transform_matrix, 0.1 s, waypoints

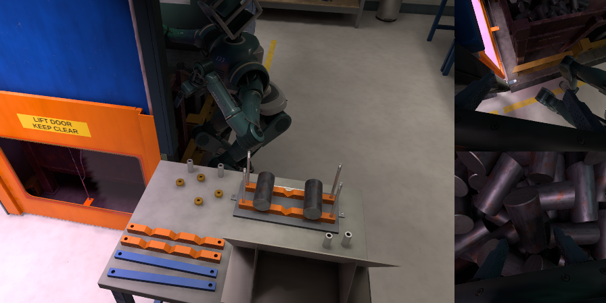R 561 -375 527, 33 3 -94, -31 -94 -14, 72. L 329 214 906, 23 -47 -85, -90 -44 0, 110. Base. Camera 637 1424 1725, -27 -69 -67, -93 38 -1
right matrix: 0.894 -0.306 0.327 0.561 -0.333 -0.942 0.031 -0.375 0.298 -0.137 -0.945 0.527; gripper: 0.072
left matrix: 0.376 -0.897 0.234 0.329 -0.763 -0.443 -0.472 0.214 0.527 -0.001 -0.850 0.906; gripper: 0.110
base: 0.000 0.000 0.000

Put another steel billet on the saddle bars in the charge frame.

right matrix: 0.890 -0.357 0.284 0.569 -0.363 -0.931 -0.033 -0.369 0.276 -0.074 -0.958 0.521
left matrix: 0.376 -0.897 0.233 0.330 -0.762 -0.443 -0.472 0.214 0.527 0.000 -0.850 0.906
